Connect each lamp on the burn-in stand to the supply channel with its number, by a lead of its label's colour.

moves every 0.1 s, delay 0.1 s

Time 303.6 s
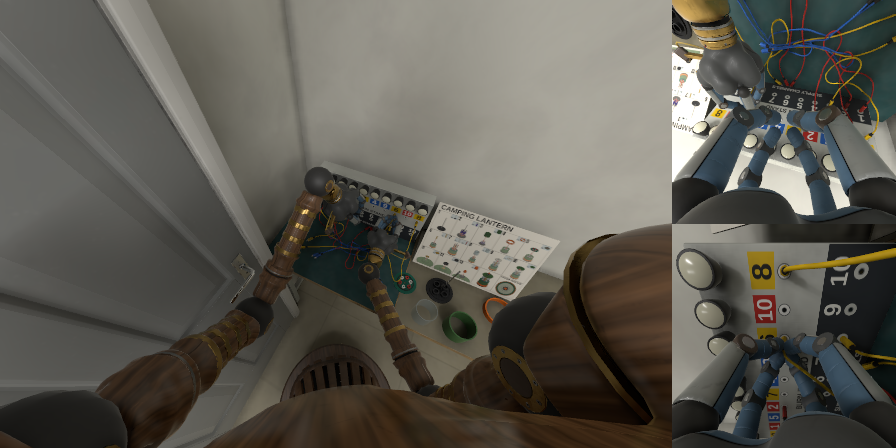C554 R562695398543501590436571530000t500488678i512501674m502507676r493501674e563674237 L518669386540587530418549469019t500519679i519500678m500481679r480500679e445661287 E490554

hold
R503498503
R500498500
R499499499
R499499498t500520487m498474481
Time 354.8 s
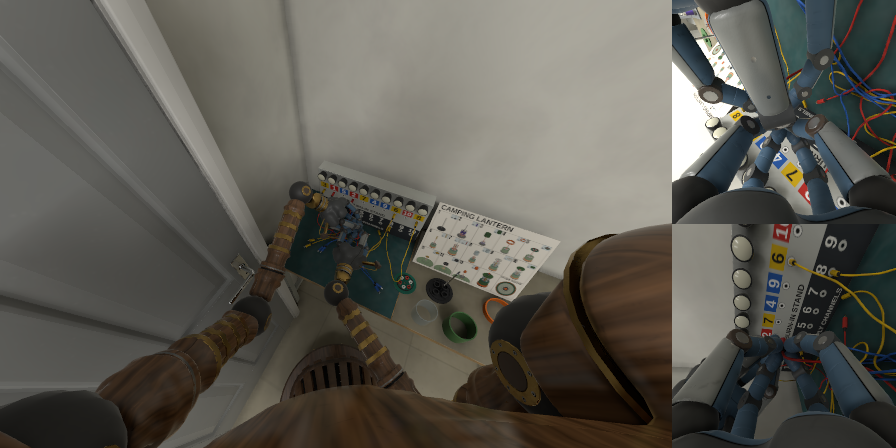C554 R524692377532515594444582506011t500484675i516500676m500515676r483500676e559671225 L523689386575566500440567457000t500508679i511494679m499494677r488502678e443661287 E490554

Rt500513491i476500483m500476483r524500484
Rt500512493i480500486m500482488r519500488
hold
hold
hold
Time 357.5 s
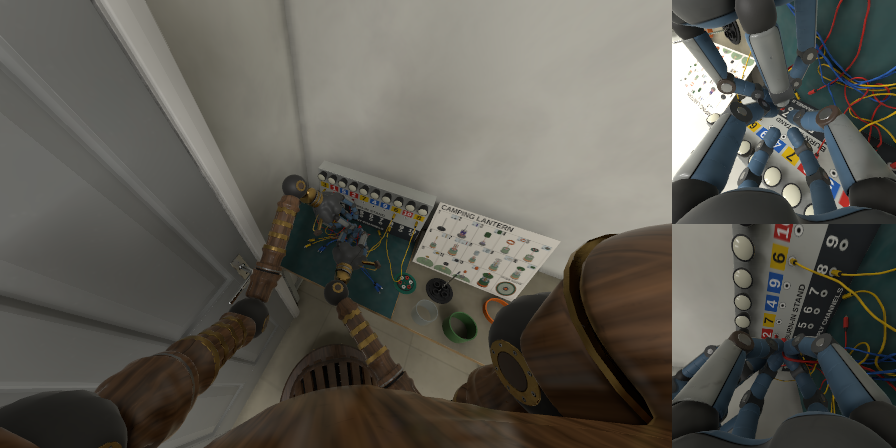C554 R524692378532514594444582506001t500488675i510500674m500508673r490500673e559671225 L516681386568573507435564460021t500521679i529505682m500479679r480500679e441662286 E490554

R508499495500501501500 L494485501510497514500i492495497
R516499493501502502500 L495485500510497514500
R524499489502503502500 L495486500509497512500
R531498485502504502500e501493478 L496488501507498510500
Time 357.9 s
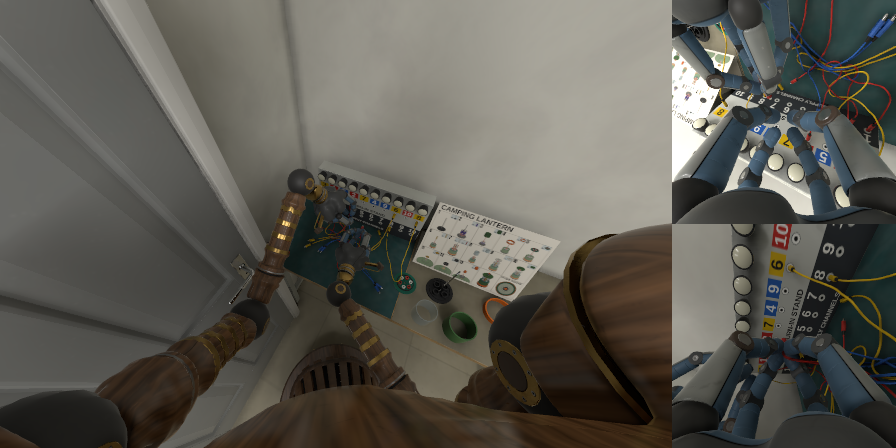C554 R528691376533514593443582508001t500487675i510501674m500508673r490500673e560671222 L512676388551583521424555466020t500520679i521500679m500480679r481500679e442662285 E490554

R538497482502504503500 L497492500505499507500
R542498481502505503500 L498495500504499504500
R543498481502506503500
R542499482503505504500t500508495i485499491m500487492r513500492 L500499499500500501500
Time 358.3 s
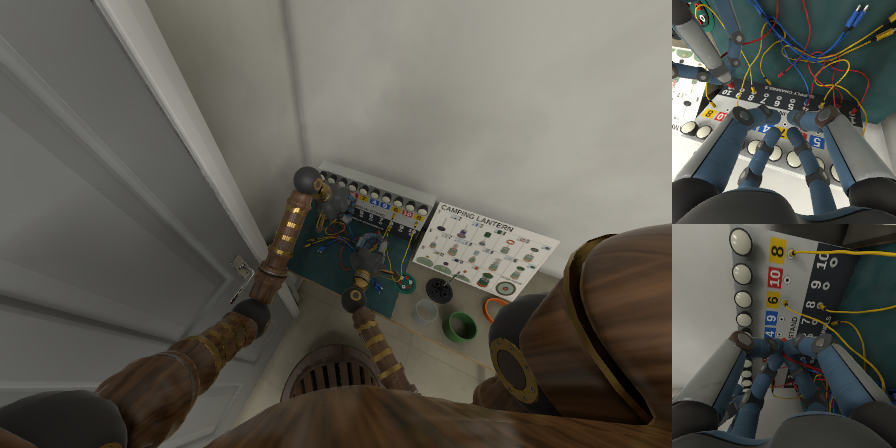C554 R544691369538514592440579513001t500487675i510501674m500508673r490500673e561667211 L510672389541586529419549469020t500520679i520500679m500480679r481500679e443662286 E490554

R541502484503505503500
R536509489502505503500t500509495i484499490m500486491r515500491
R531517495502505503500
R525526501502505502500t500511493i482500488m500484489r516500489
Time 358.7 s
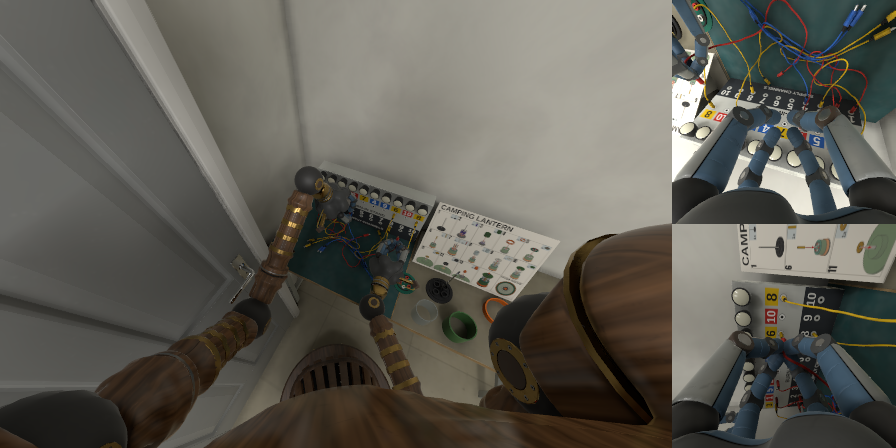C554 R562692363543513589437575520001t500487675i510500674m500508673r490500674e564663204 L510672389540587529418548469020t500520679i520500679m500480679r481500679e443662286 E490554

R520534507502505502500t500513492i479500486m500481487r519500487
R517537512501504503500t500514491i478499484m500480486r520500486
R515534516501503502500
R514528518500502501500
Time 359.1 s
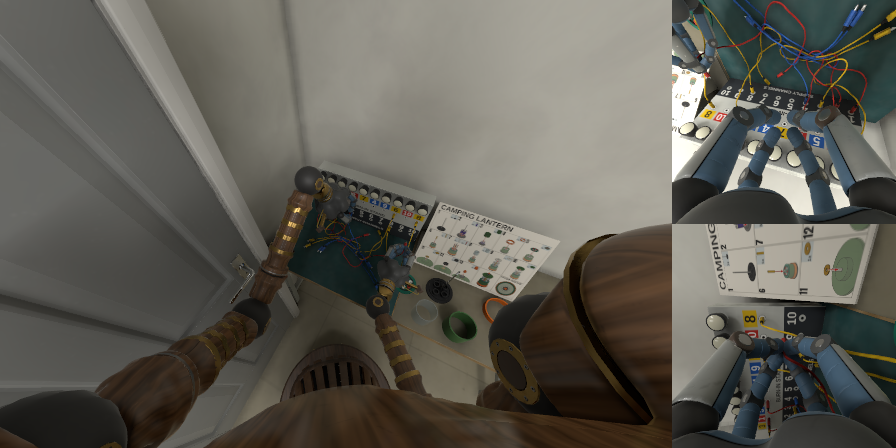C554 R572707366549512586435571527000t500488675i510501674m500508673r491500674e564666210 L510672389540587529418548469020t500520679i520500679m500480679r481500679e443662286 E490554

R514522520500501501500
R513516521500501501500
R510510520
R508504516
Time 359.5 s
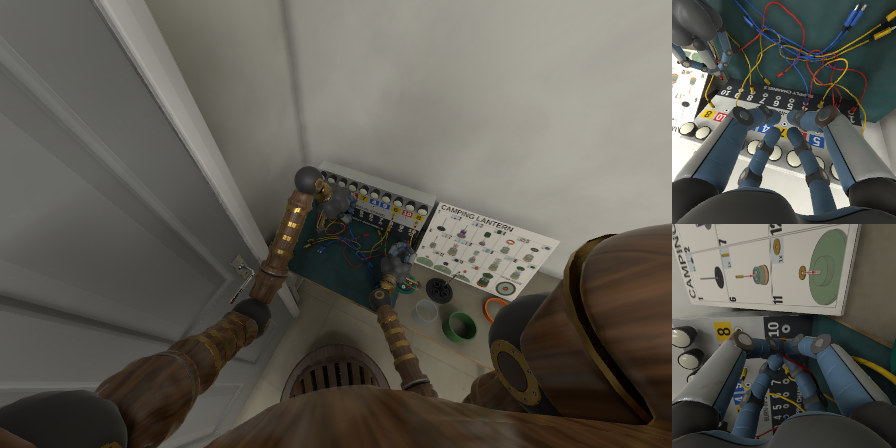C554 R578717375551511585435570529000t500488675i510501674m500508673r491500674e563670221 L510672389540587529418548469020t500520679i520500679m500480679r481500679e443662286 E490554

R506502510
R503501505 L499499498
hold
hold
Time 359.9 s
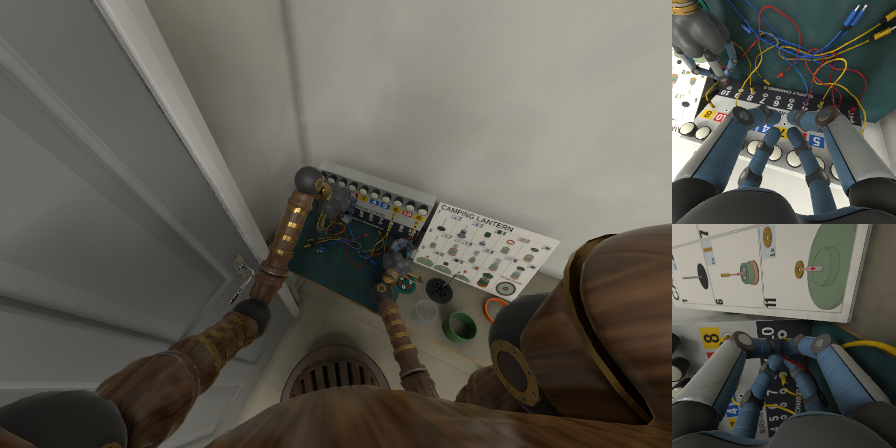C554 R581719381551512585435570529000t500488675i510501674m500508673r491500674e563671226 L510672389540587529418548469020t500520679i520500679m500480679r481500679e443662286 E490554

hold
hold
hold
hold
R499498499
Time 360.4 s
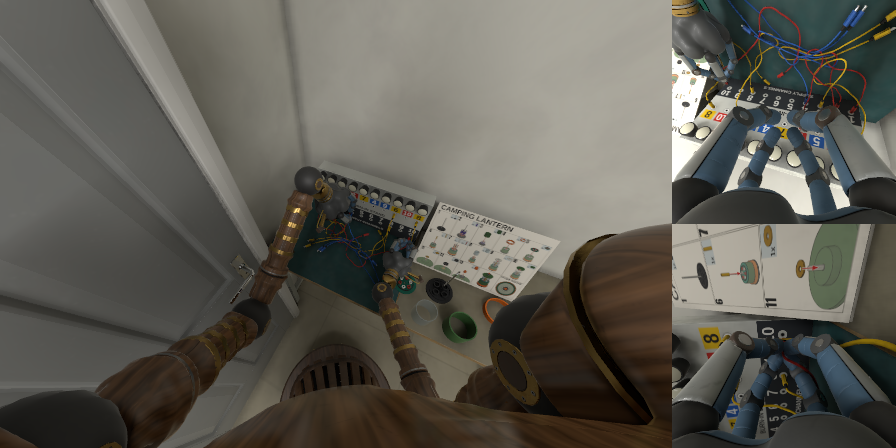C554 R581719381551512585435570529000t500488675i510501674m500508673r491500674e563671226 L510672389540587529418548469020t500520679i520500679m500480679r481500679e443662286 E490554

hold
hold
hold
R502500503
R503500506
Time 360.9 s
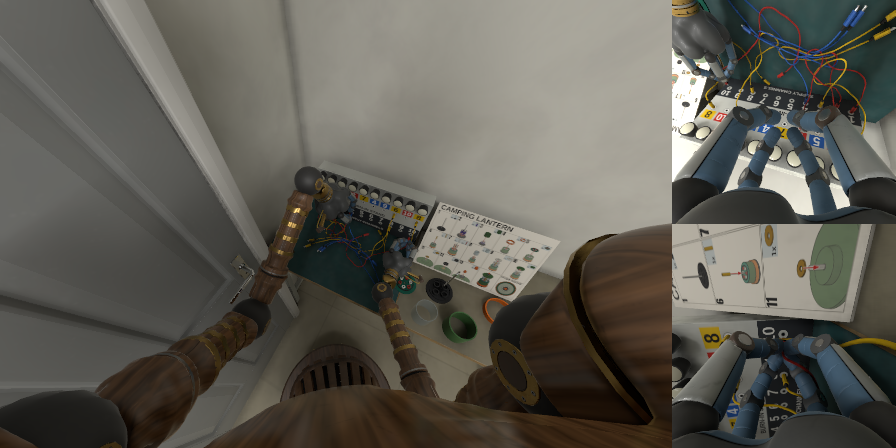C554 R581719381551512585435570529000t500488675i510501674m500508673r491500674e563671226 L510672389540587529418548469020t500520679i520500679m500480679r481500679e443662286 E490554

R504499507
R504500506
R504500506
R504500506
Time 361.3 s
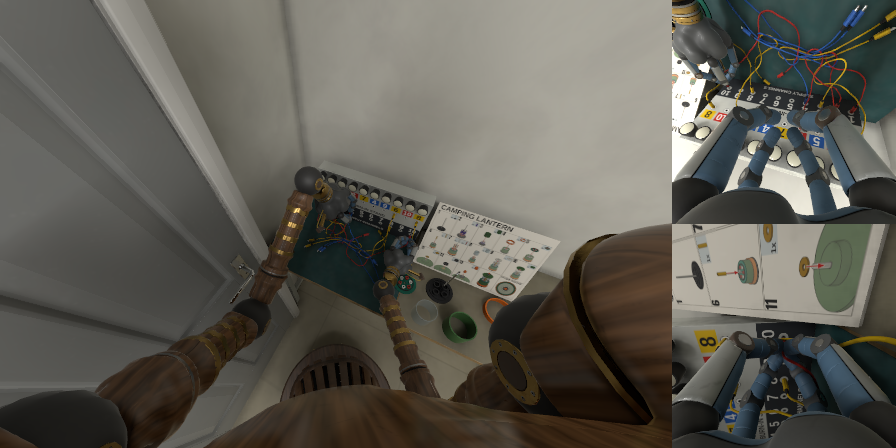C554 R583719384551512585435570529000t500488675i510501674m500508673r491500674e562672228 L510672389540587529418548469020t500520679i520500679m500480679r481500679e443662286 E490554

R504500506
R505499508
R507498509
R508498510
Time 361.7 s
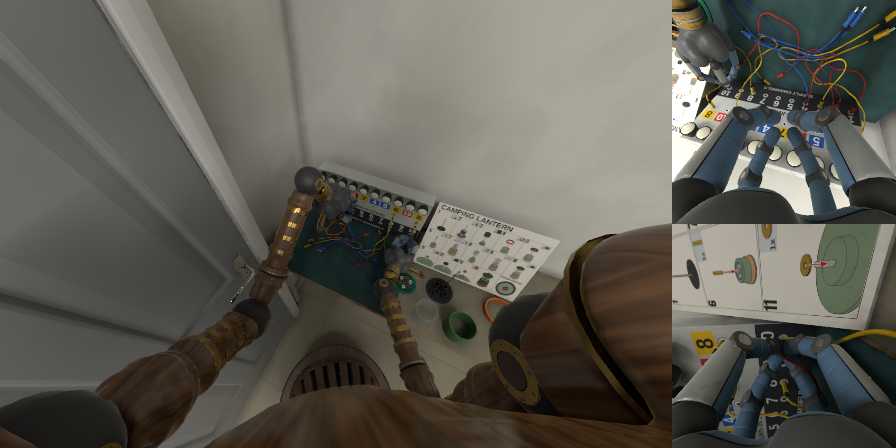C554 R584719386551512585435570529000t500488675i510501674m500508673r491500673e563673231 L510672389540587529418548469020t500520679i520500679m500480679r481500679e443662287 E490554

hold
R507498510
hold
hold
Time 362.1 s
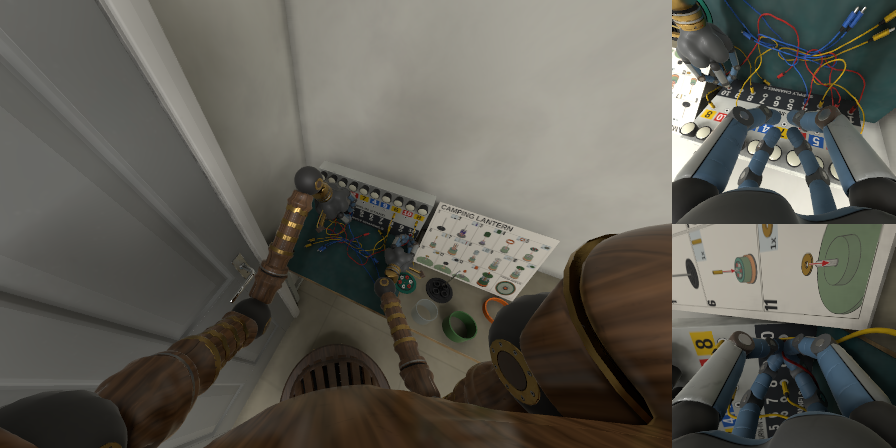C554 R584719387551512585435570529000t500488675i510501674m500507673r491500673e563673231 L510672389540587529418549469020t500520679i520500679m500480679r481500679e443662287 E490554

hold
R509498510t500522485i467499474m500470476r530500476
R510498511t500524482i464499470m500467471r534500472
R510498511t500525481i464499469m500466470r534500471
R511497511
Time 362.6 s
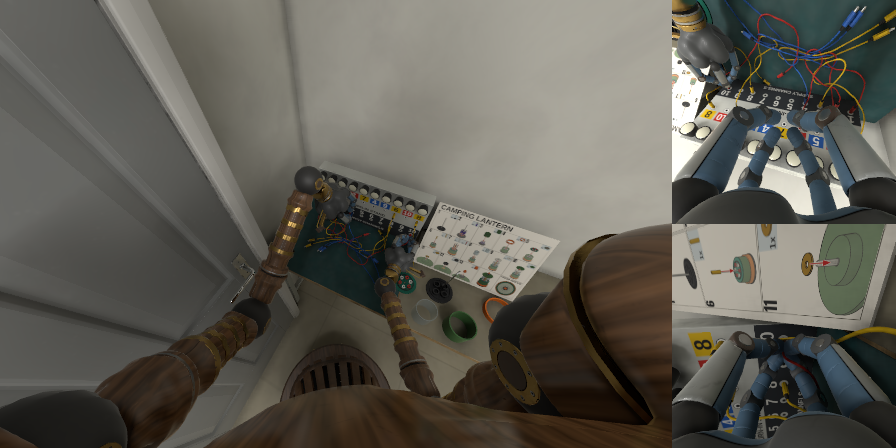C554 R585719387550512586435570528000t500488674i510501674m501507673r491500673e563673231 L510672389540587529418549469020t500520679i520500679m500480679r481500679e443662287 E490554

hold
hold
hold
R505498506
R500499501
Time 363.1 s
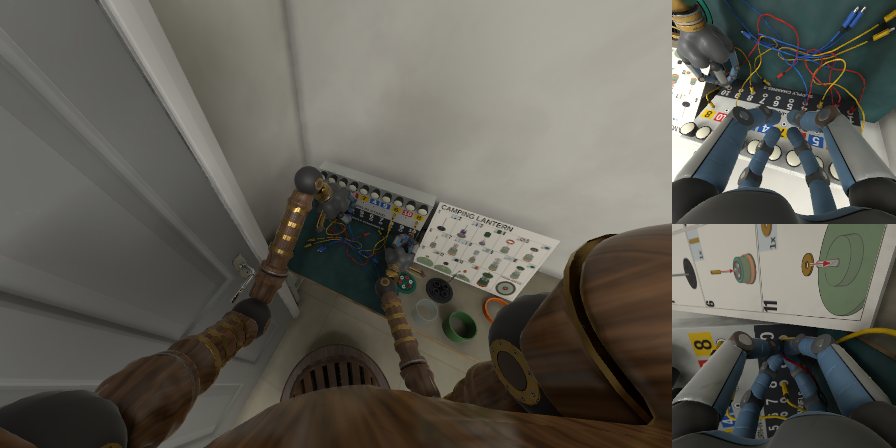C554 R585719387550512586435570528000t500488674i510501674m501508673r491500673e563673231 L510672389540587529418549469020t500520679i520500679m500480679r481500679e443662287 E490554

R499499499
R499499498t500524482m499466471
Rt500517488i474499480m500476481r525500481
Rt500502499i495499496m500497497r504500497
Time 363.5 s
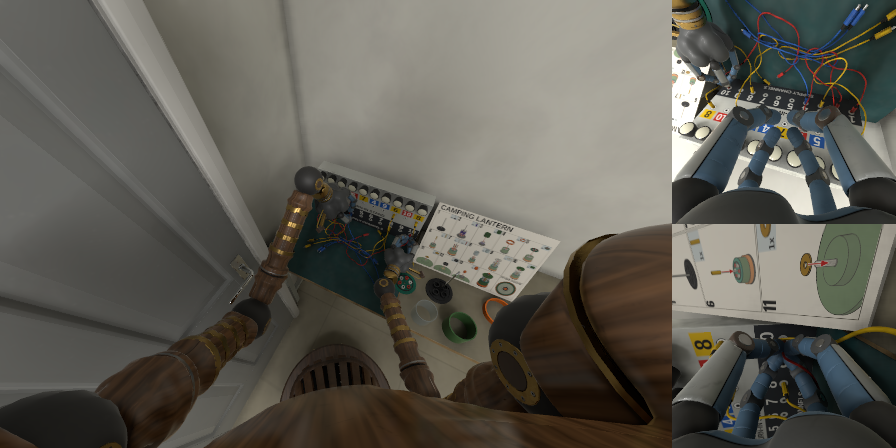C554 R584720386551512585435570529000t500488674i509501674m500507673r491500673e562672230 L510672389540587529418548469020t500520679i520500679m500480679r481500679e443662286 E490554

Rt500491504i511498504m500513505r488500505
Rt500489504i514498505m500516506r485500506
Rt500489505i515498506m499517507r485500506
Rt500492502m500509503r494500502 L500500499
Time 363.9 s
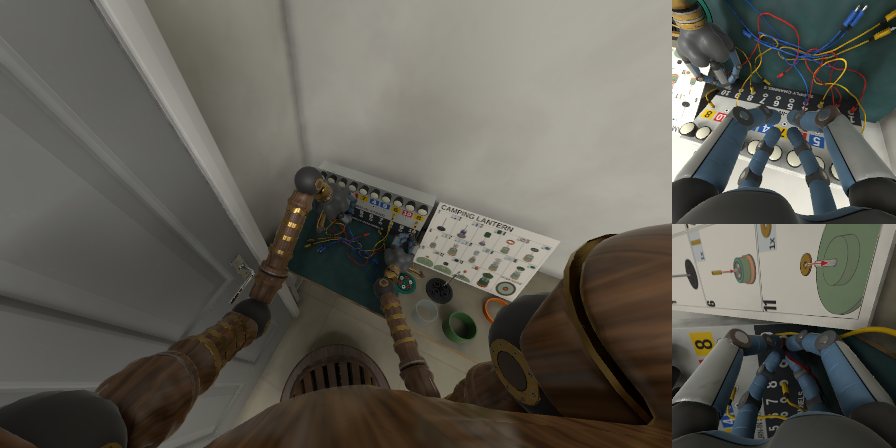C554 R584719386551512585435570529021t500479678i520500677m500519678r480500678e562673230 L510672389540587529418548469020t500520679i520500679m500480679r481500679e443662286 E490554

Rt500495501m500502500r499500500 L502501500501502500500
Ri503500501 L506502500502505501500
R498498495t500500501m500499500r501500500 L511504502502508502500
R495497490t500506498i491501496m500493497r507500497 L515506504503511502500
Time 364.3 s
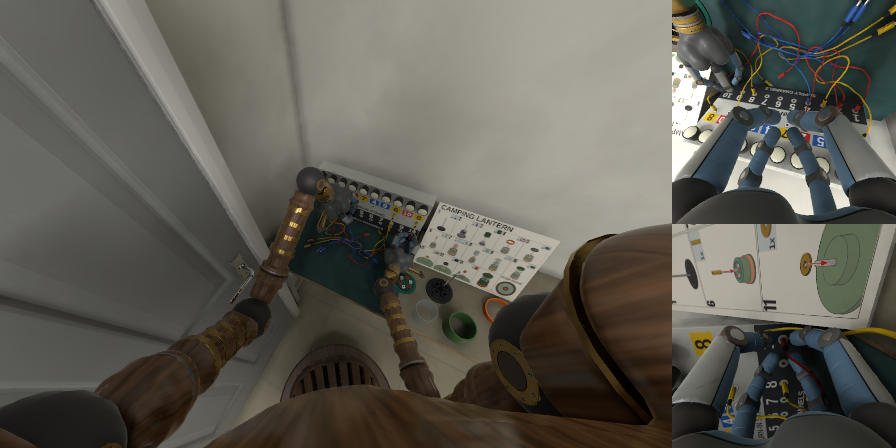C554 R584719386551512585435570529031t500473680i526499680m500524679r476500679e562672230 L512673389541587529416548474020t500520679i520500679m500480679r481500679e443661286 E490554

R492494484t500513493i480501490m500484491r516500491 L519508505505514502500
R490490479500500500500t500517491i475500486m500478488r522500488 L522509505506517503500
R491489480t500497502i506500503m500506504r494500504e498495482 L523509505506517504500
R491490484t500490505i515501507m500514507r486500507 L524509505505517503500
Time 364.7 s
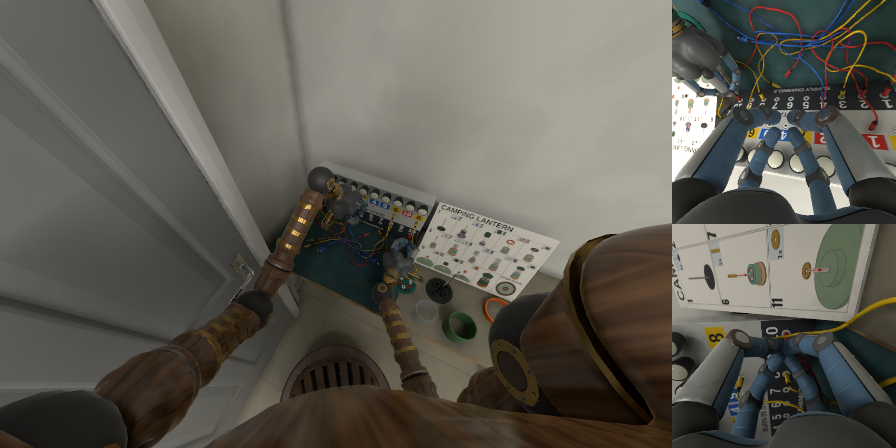C554 R580717379551513585435570528005t500486674i510499672m500511673r490499672e563671224 L521677392543587525411545497020t500520679i520500679m500480679r481500679e444659291 E490554

R493490488i513501506m500512505 L524510505505517503500
R493489490501499499500t500496502i506500502r493500502 L523510506506517503500
R490484487503498499500t500498501i502500500m500502500r496500501 L520515505505516503500
R487478481503498499500t500498500i502500500m500502500r497500500 L517520503504513502500
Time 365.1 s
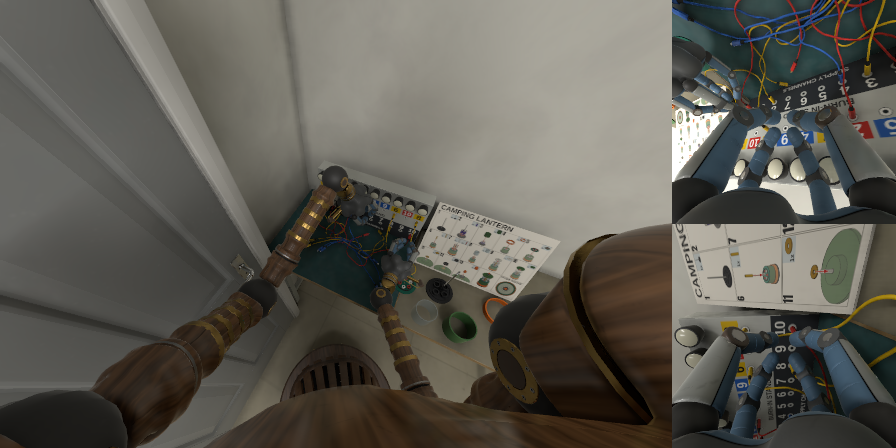C554 R577712374550512586435570528029t500476679i524500679m500524679r476500679e563669218 L532683395544588520411539524020t500520679i520500679m500480679r481500679e447654297 E490554

R484471476503498498500t500498500i502500500m500502500 L512527501504510501500
R481466472504497497500t500498500m500502500 L507534500503508501500
R478465471505497497500t500498500i502500500m500502500r498500500 L503542499502506501500
R477466473505498498500 L500546499502503501500
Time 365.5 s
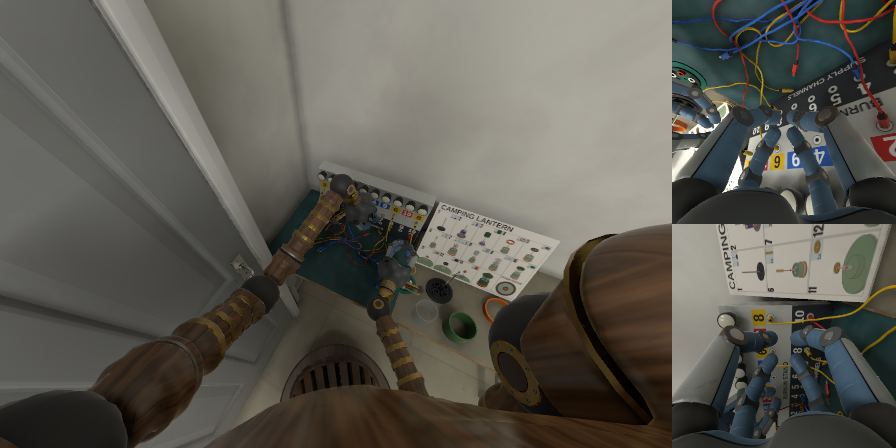C554 R570699363547507588435571529033t500473679i526500679m500526679r474500679e565664207 L537696396544588517415535539020t500520679i520500679m500480679r481500679e448653299 E490554

R474468477504498498500 L499543499502502500500
R471471481504498498500 L498536499501502500500
R470477486e497496493 L498525499501501500500
R473482491502499499500 L499516499
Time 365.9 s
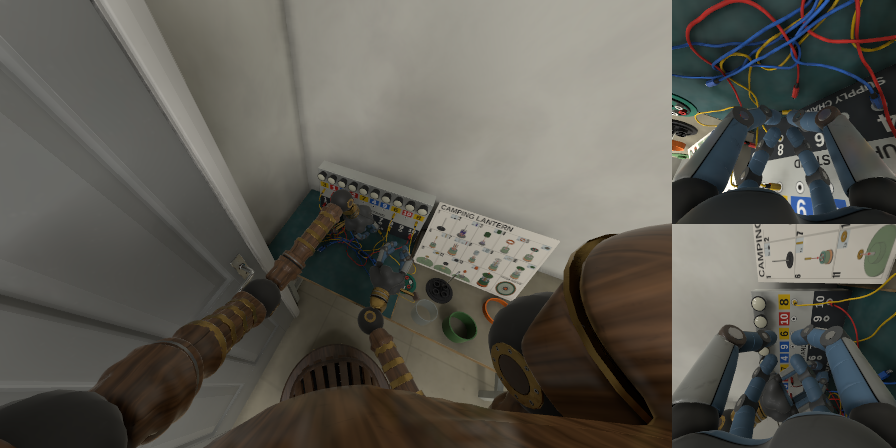C554 R558686354544501590436570530035t500472679i528500679m500527679r472500679e568660198 L537714396544588516416534543020t500520679i520500679m500480679r481500679e449654298 E490554

R479488495 L499507498501500500500
R484493498 L499502498
R492496499
hold
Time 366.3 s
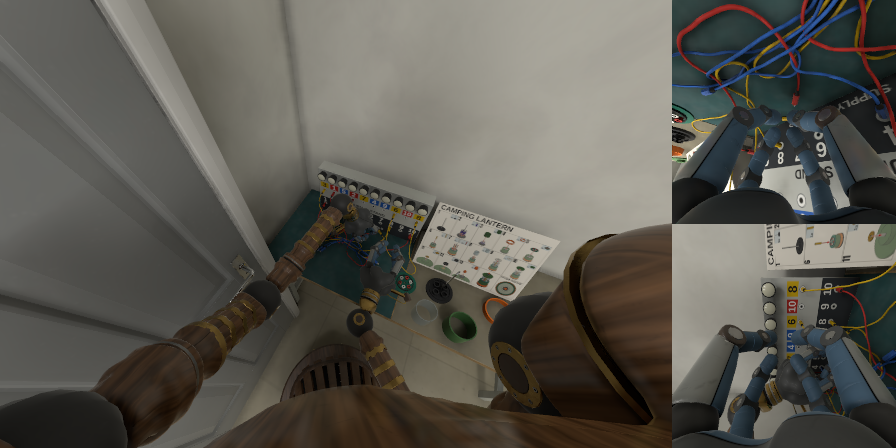C554 R550681352544500590436570531035t500472679i528500679m500527679r472500679e566659198 L537717396544588517417534544020t500520679i520500679m500480679r481500679e450655297 E490554

hold
R499500499
hold
hold
R499500499 L499498499
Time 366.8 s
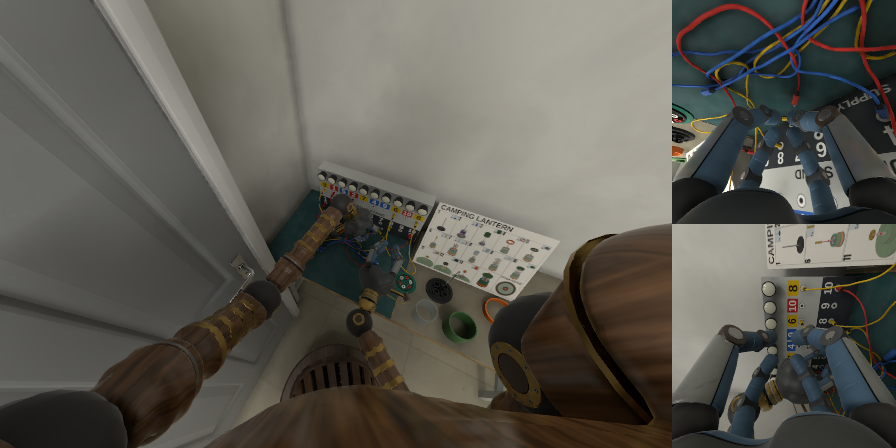C554 R550681352544500590436570531035t500472679i528500679m500527679r472500679e566660198 L537717396544588517417534544020t500520679i520500679m500480679r481500679e449655297 E490554

hold
hold
hold
L499505498501499497500
L498511498502498494500
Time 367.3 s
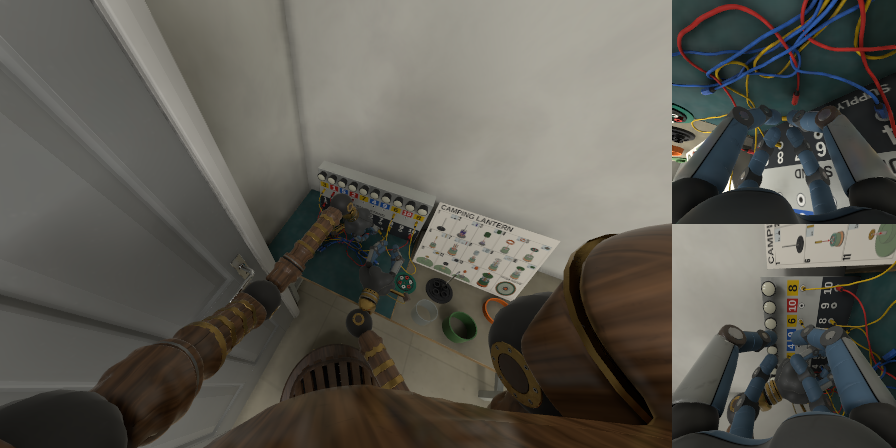C554 R550682352543500590436570531035t500472679i528500679m500527679r472500679e566660198 L537717396544588517417534544020t500520679i520500679m500480679r481500679e449655297 E490554

L499515500503497492500
L501516505504496492500
L504514509503497495500
L507508513502499498500
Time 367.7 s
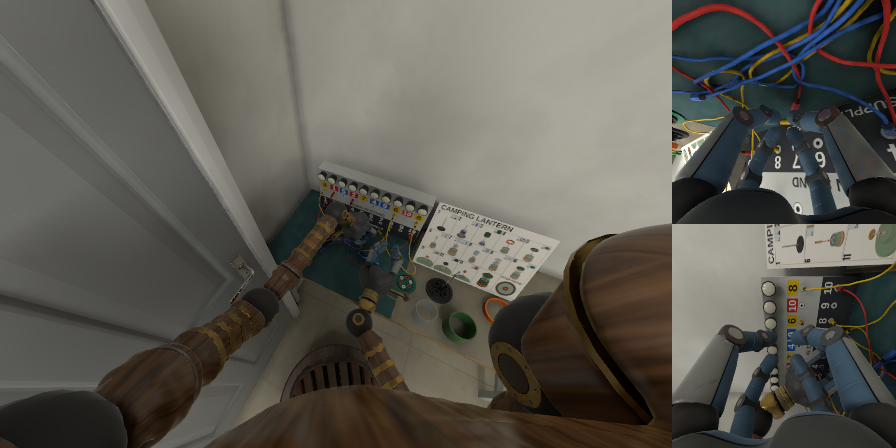C554 R550682352543500590436570531035t500472679i528500679m500527679r472500679e566660198 L538723397552582522419541542020t500520679i520500679m500480679r481500679e448658292 E490554

L507506512501500499500
L505508508
L502506504
L500504500
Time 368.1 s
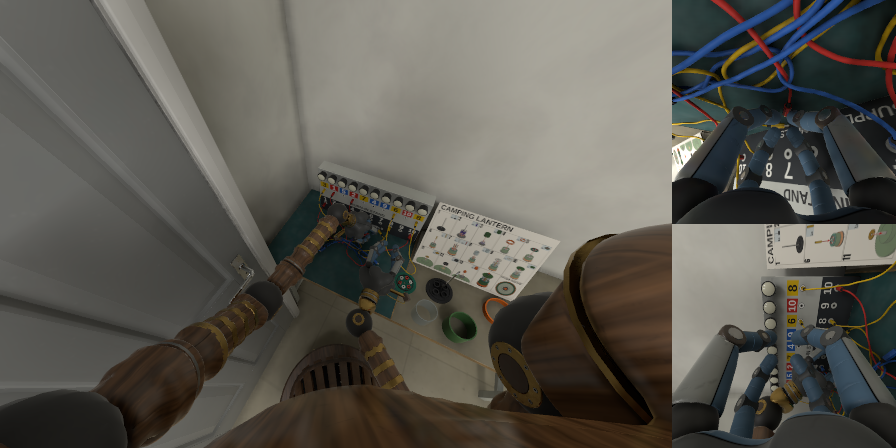C554 R550682352544500590436570531035t500472679i528500679m500527679r472500679e566660198 L541728402554581524419542542020t500520679i520500679m500480679r481500679e451655297 E490554

hold
hold
Lt500497500i497500500m500503500r503500500
Lt500495500i495500500m500506500r505500500
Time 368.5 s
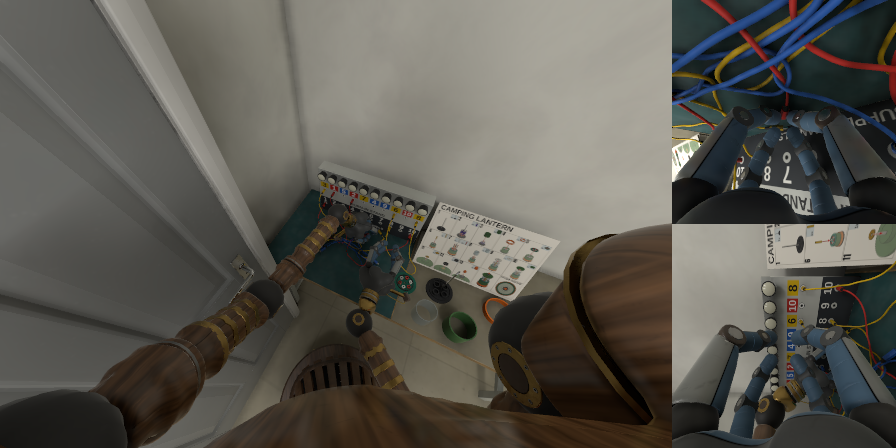C554 R550682352544500590436570531035t500472679i528500679m500527679r472500679e566660198 L541729403554581524419542542019t500519679i520500679m500480679r481500679e452654297 E490554

Lt500495500i495500500r506500500
Lt500494499i500500499m500506499r506500499
Lt500493499i501501499m500506499r506500499
Lt500493499m500506500r506500500
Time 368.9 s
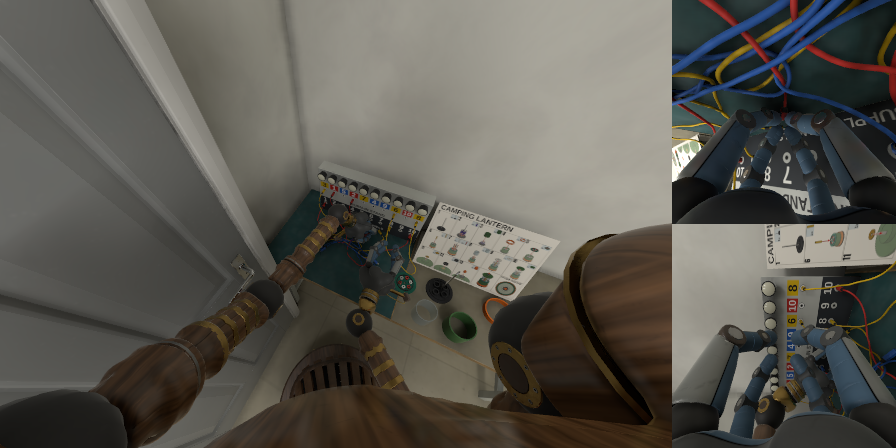C554 R550682352543500590436570531035t500472679i528500679m500527679r472500679e566660198 L541729403554581524419541542009t500515680i518498680m500486679r486500679e451654297 E490554

Lt500494500m500505500r505500500
Lt500497498i497502498m499503498r503500498
Lt500484491i479502489m499521487r521500487
Lt500473481i463502476m499537472r537500472
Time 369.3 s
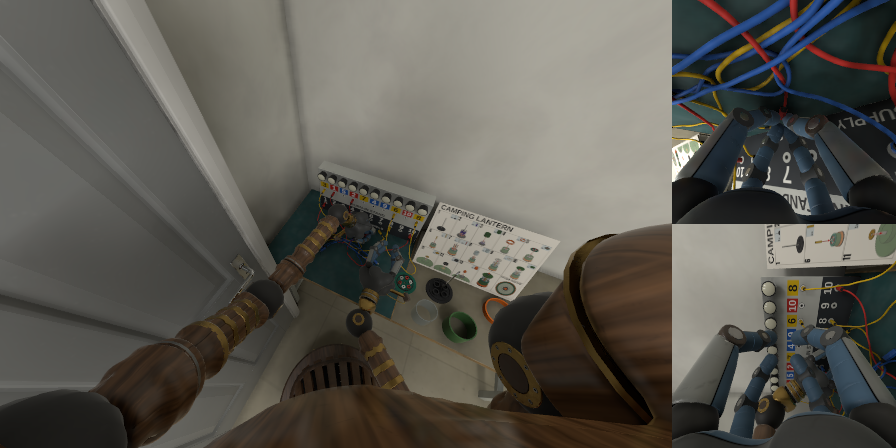C554 R550682352543500590436570531035t500472679i528500679m500527679r472500679e566660198 L541729403554581524419541542002t500511681i519498679m501489680r489500680e451654297 E490554

Lt500470479i460502471m498540468r541501467
Lt500476484i467502478m497531477r534501475
Lt500482489i475502485m497522485r526501483
Lt500484490i477502487m497520487r524501485
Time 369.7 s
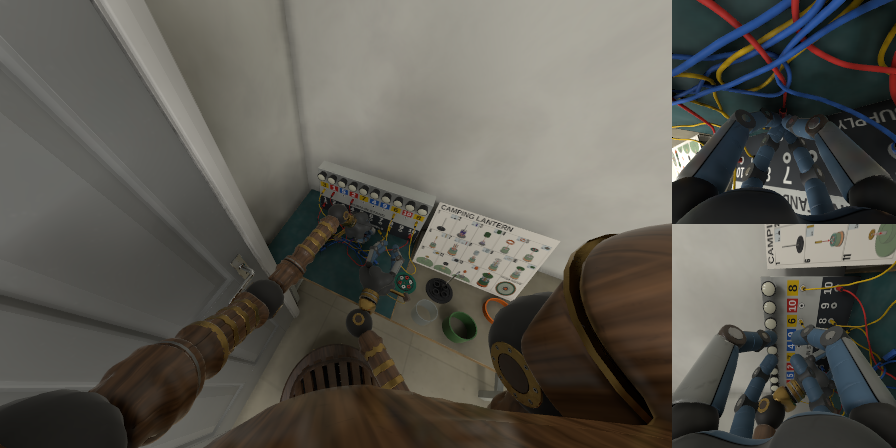C554 R550682352543500590436570531035t500472679i528500679m500527679r472500679e566660198 L541729403554581524419541542000t500509679i516498679m503494677r491499679e452654297 E490554

hold
Li477502486
L499495499
L499491499
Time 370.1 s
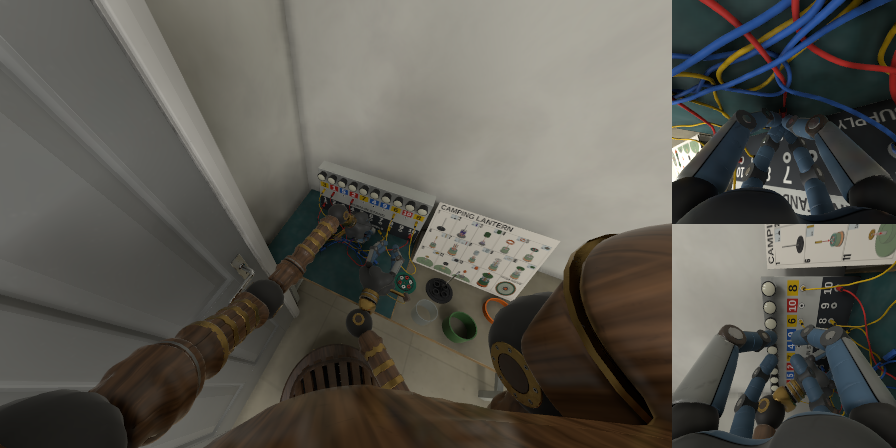C554 R550682352543500590436570531035t500472679i528500679m500527679r472500679e566660198 L541729403554581524419541542000t500509679i516498679m503493678r490499680e452654297 E490554

L500489499
L500489499
L499493499
L499497499
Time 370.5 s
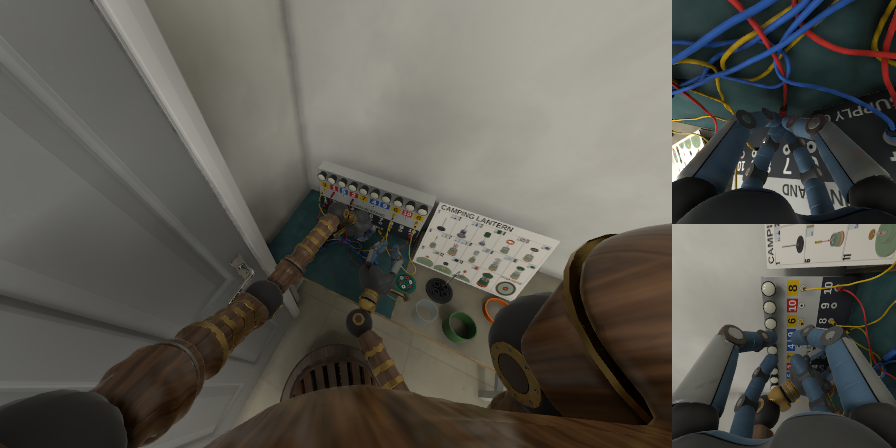C554 R550682352543500590436570531035t500472679i528500679m500527679r472500679e566660198 L541725403554581524419541542000t500509679i516498679m503493678r490499680e451655297 E490554

hold
hold
L498496497
L496494494
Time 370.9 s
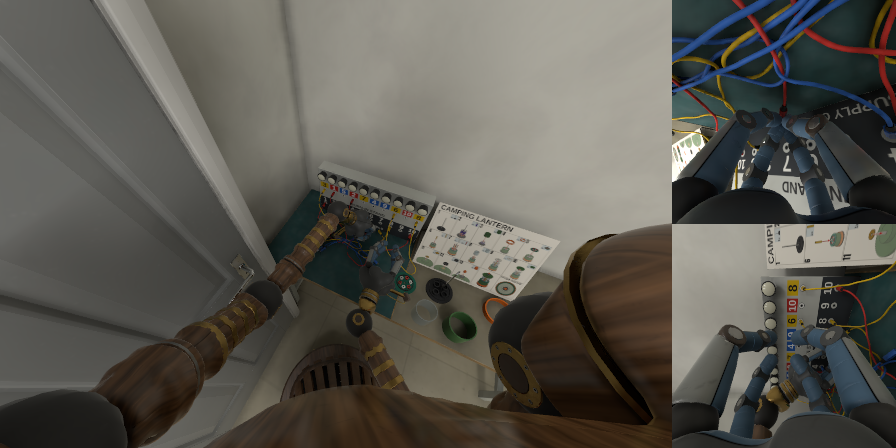C554 R550682352543500590436570531035t500472679i528500679m500527679r472500679e566660198 L541725403554581524419541542000t500509679i516498679m503493678r490499680e451655297 E490554

L494491490
L491487488499500500500
L488484485498499499500
L486482484496497498500t500480487i473502482m497525482r529501480
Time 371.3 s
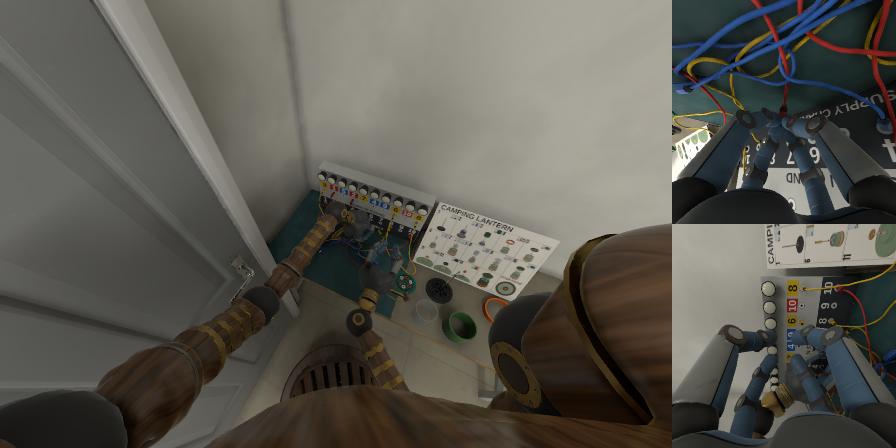C554 R550682352543500590436570531035t500472679i528500679m500527679r472500679e566660198 L538721399554581524419542541000t500509679i516498679m503493678r490499680e448658293 E490554

L483480484493495496500t500477485i469502478m497529478r533501476
L482479485490494495500t500474482i465502474m497533473r537501471
L482479486487492495500t500472479i461502470m497537469r540501467
R498499499 L483479489486491494500t500469477i458502466m497540465r544501463
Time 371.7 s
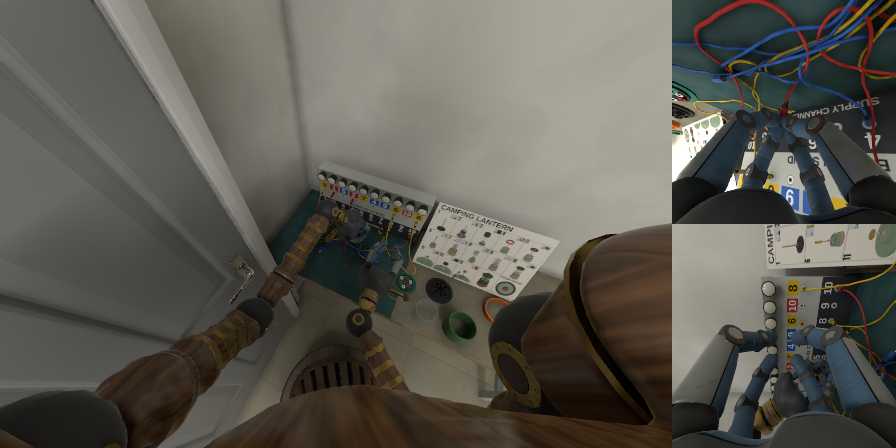C554 R550682352543500590436570531035t500472679i528500679m500527679r472500679e566660198 L532712393556580520419549531000t500508679i516498679m503494678r490499679e444662286 E490554

R495500501 L486480492486491494500t500468475i456502463m497541463r545501460
R490501504 L490481494485491494500
R482502508 L493482498485491493500
R476503511500501500500e496513524 L496484501485491493500t500472480i462503471m497535471r539501468
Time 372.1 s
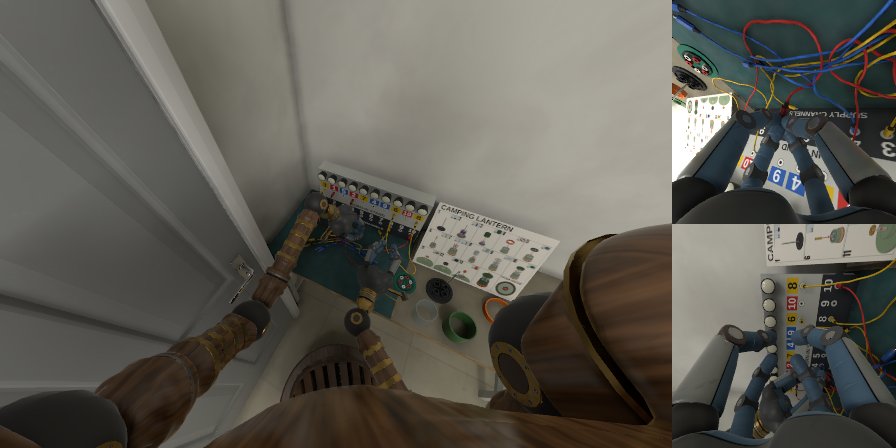C554 R547682353543500590436570531035t500472679i528500679m500527679r472500679e565661200 L526704389561578512421561507000t500508679i516497679m503494677r491499679e442662285 E490554

R468504514e498517535 L498485503486491494500t500476484i467503477m497530477r534501475
R463505517500501500500e493518539 L498484503486491494500
R461505518 L499484502486491494500r534501474
R461504518499501500500 L498485502486491494500t500475482i464502474m497532474r536501472
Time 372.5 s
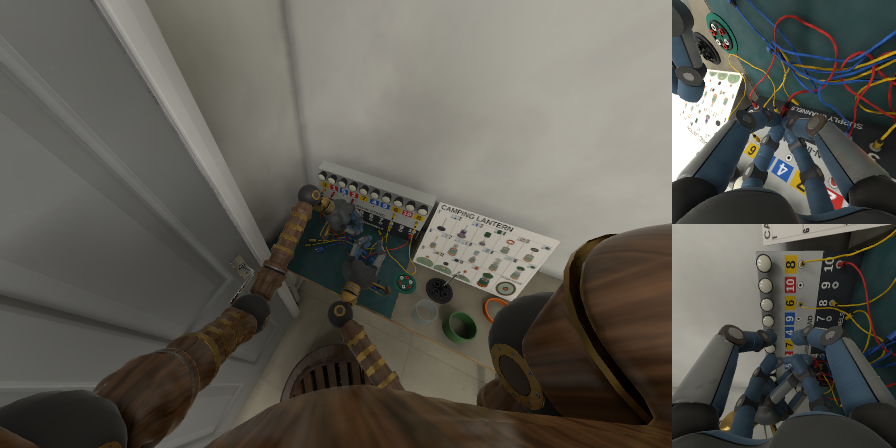C554 R534684359545500589437570532036t500472679i528500679m500527679r472500679e563667213 L525697390568573505428567482000t500508679i516498679m503494677r491499679e442660289 E490554

R466504515499501500500 L499486501488492494500t500472479i461502470m497536470r540501467
R473503512 L499487501490494495500t500469476i457502465m497539465r543501462
R481502508 L499491500492495497500t500468475i456502463m497541463r545501460
R488501505500500500500 L499494500495497498500
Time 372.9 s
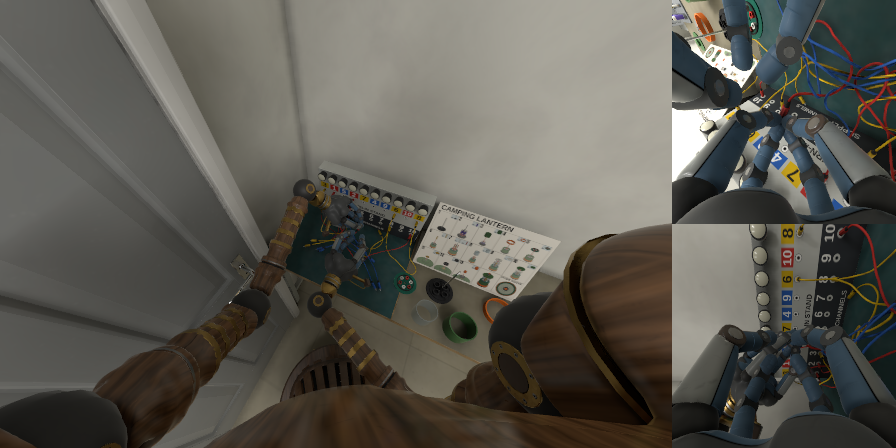C554 R520686366546500589438571533036t500472679i528500679m500527679r472500679e558672229 L525691390574568500438568461000t500508679i516498679m503495677r491499679e443658292 E490554

R494500502 L500497499498499499500
hold
hold
hold
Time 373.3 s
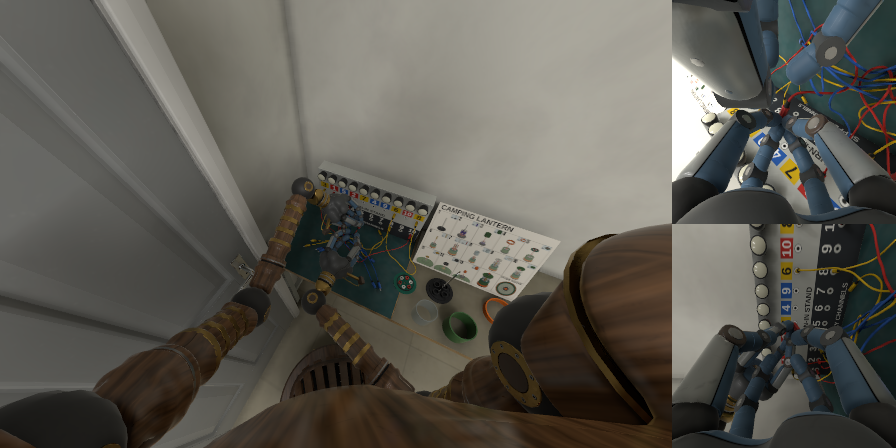C554 R516686368547500588438571533036t500472679i528500679m500527679r472500679e557673233 L525689391575566499440567457000t500508679i516498679m503495677r491498679e443658292 E490554

hold
hold
R501499499
hold
hold
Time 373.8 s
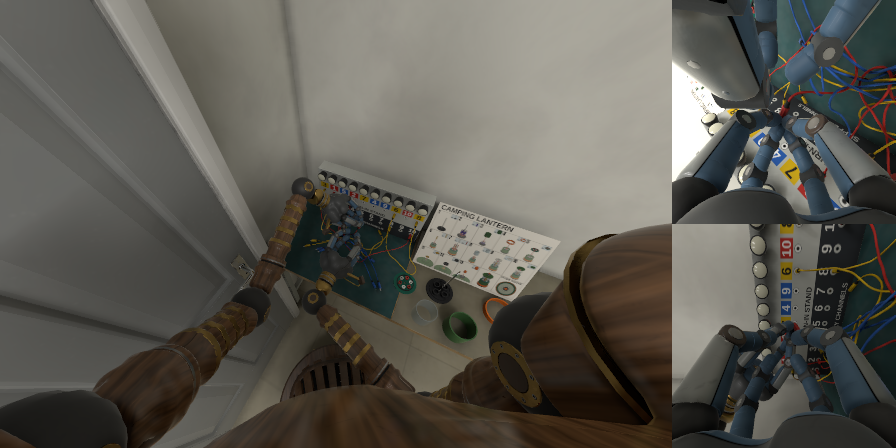C554 R516686368546500589438571533036t500472679i528500679m500527679r472500679e557673233 L525689391575566499440567457000t500508679i516498679m503495677r491498679e443658292 E490554

hold
hold
hold
R501502503502502499500
R502505508505505497500
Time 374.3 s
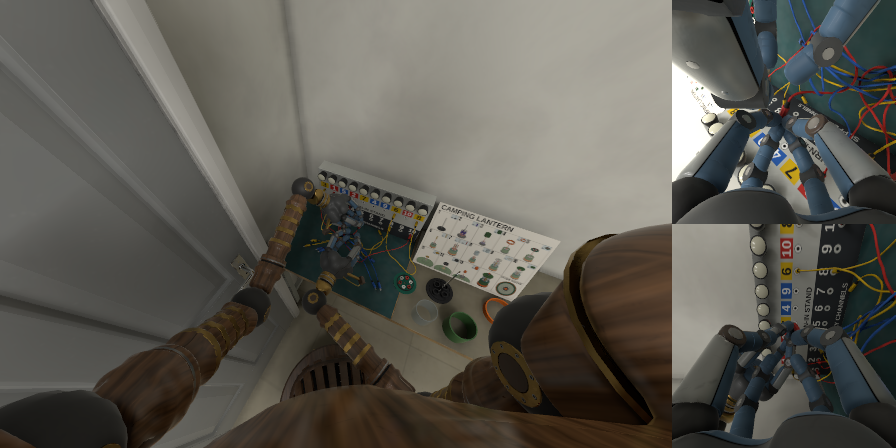C554 R516686368547499588438571533036t500472679i528500679m500527679r472500679e557673232 L525689391575566499440567457000t500508679i516498679m503495677r491498679e443658292 E490554

R503509514507508496500
R504511518508510496500t500501500i499500500m500499500r501500500
R507510519507508497500
R510509517504505498500t500503500i497500500m500497500r503500500
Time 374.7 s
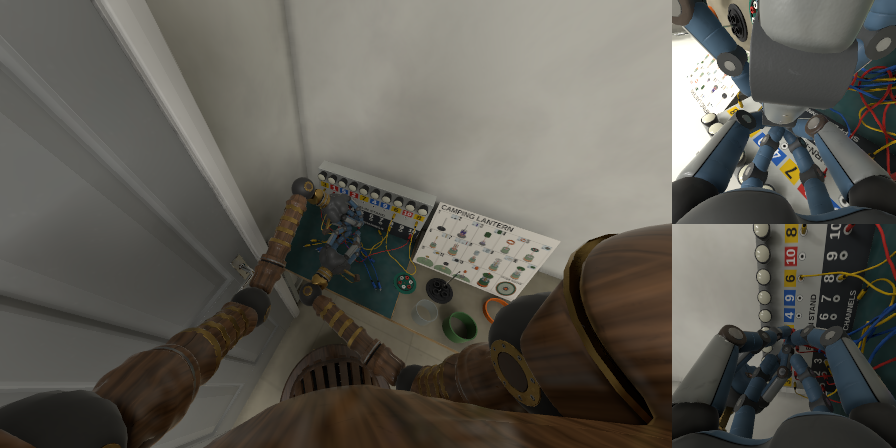C554 R518690375557487581447570548035t500473679i527500679m500527679r472500679e554675247 L525689391575566499440567457000t500508679i516498679m503495677r491498679e443658292 E490554

R511507514t500504498i494500497m500494497r505500497
R510505512t500515493i479500489m500479489r521500489
R507502508t500502499i497500499m500497499r502500499
R504501505t500509496i487500494m500487494r513500494
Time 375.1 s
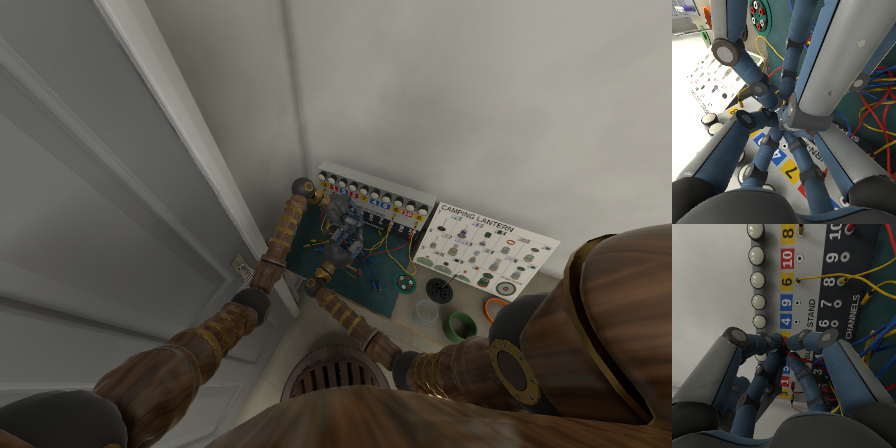C554 R523693381559484579449569552012t500483675i515500673m500514673r485500673e552675255 L525689390575566499440567457000t500508679i516498679m503495677r491498679e443658292 E490554

R502500503t500515490i478500485m500479485r521500486
Rt500518488i475500482m500475482r525501483
Rt500488507i514501507m500515508r485501509
Rt500484509i517501509m500519510r482501511
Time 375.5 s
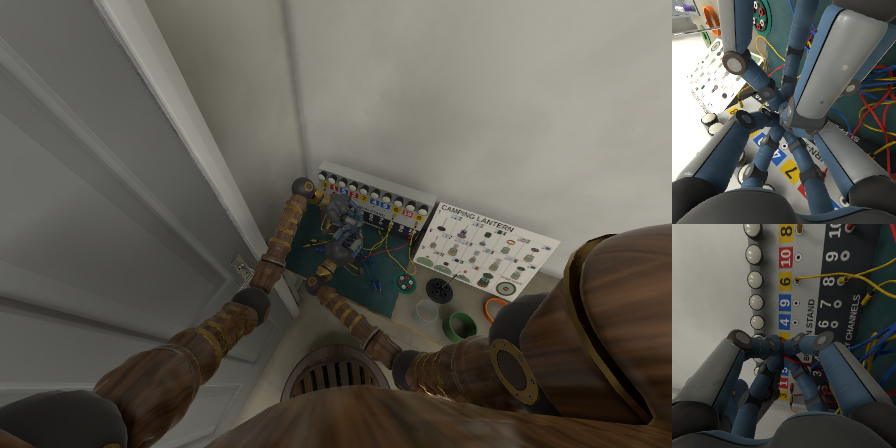C554 R524694383559484579449569551001t500489672i511499672m500510671r490499671e553675255 L525689390575566499440567457000t500508679i516498679m503495677r491498679e443658292 E490554

Rt500489506i510501506m500511506r488501507
Rt500508496i487500494m500487494r508501496
Rt500520489i471500483m500471483r521501486
Rt500503501i499500501m500499501r499501503
